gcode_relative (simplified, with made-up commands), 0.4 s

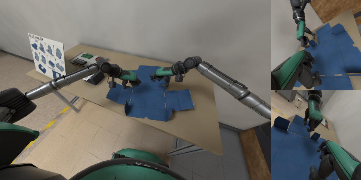R 532 -51 894, 2 6 -100, 39 92 7, 33, tips 16 13 111, 16 80 111, 6 43 74, -10 40 66, -22 39 59. L 483 106 888, 10 -4 -99, -42 90 -8, 15, tips 17 -26 107, 17 -68 108, 6 -43 74, -10 -40 66, -21 -39 60. Base. Head 10 45. Camera 125 14 1310, 62 12 -77, 17 -98 -2

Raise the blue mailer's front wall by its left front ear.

T1 G91 G1 X-52.4 Y25.7 Z6.8 A-2.2 B0.6 C14.2 S44.8
T1 M100 (thumb) -0.6 -6.1 8.2
T1 M100 (index) -0.2 7.9 10.8
T2 G91 G1 X-81.5 Y10.0 Z2.1 A4.2 B-1.6 C-14.1 S12.8
T2 M100 (thumb) 0.2 -1.4 -0.6
T2 M100 (index) 0.3 0.9 0.1
